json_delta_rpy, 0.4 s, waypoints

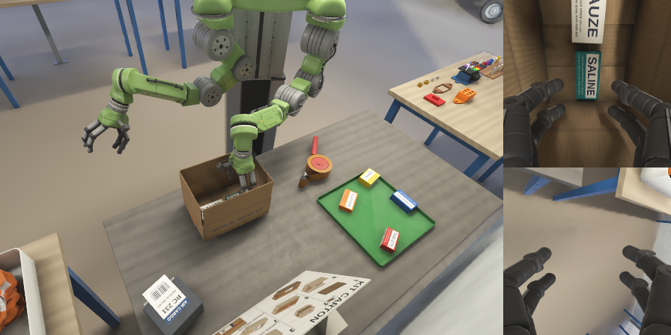R 307 -599 200, 33 -47 -82, 47 -67 57, 86, tips 19 -51 147, 18 51 147, -18 51 146, -18 -51 147. L 448 -130 125, 1 0 -100, -93 -37 0, 57, tips 18 37 146, 18 -36 146, -18 -36 147, -18 36 147. Base. Camera 1086 -235 910, -66 15 -73, 14 99 7

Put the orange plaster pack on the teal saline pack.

{"right": {"position": {"x": 0.2, "y": -0.2, "z": -0.3}, "rotation": {"roll": -0.1, "pitch": 0.0, "yaw": 0.0}, "grip": 0.67, "thumb": {"thumb_x": 0.0, "thumb_y": -0.2, "thumb_z": 0.0}, "index": {"index_x": 0.0, "index_y": -0.3, "index_z": 0.0}, "middle": {"middle_x": 0.0, "middle_y": 0.2, "middle_z": 0.0}, "ring": {"ring_x": 0.0, "ring_y": -0.3, "ring_z": -0.3}}, "left": {"position": {"x": 18.6, "y": 13.1, "z": 115.3}, "rotation": {"roll": 0.2, "pitch": 0.6, "yaw": 1.0}, "grip": 0.63, "thumb": {"thumb_x": 0.0, "thumb_y": 11.5, "thumb_z": 0.0}, "index": {"index_x": 0.0, "index_y": -12.1, "index_z": 0.0}, "middle": {"middle_x": 0.0, "middle_y": -11.6, "middle_z": 0.0}, "ring": {"ring_x": 0.0, "ring_y": 11.6, "ring_z": 0.0}}}
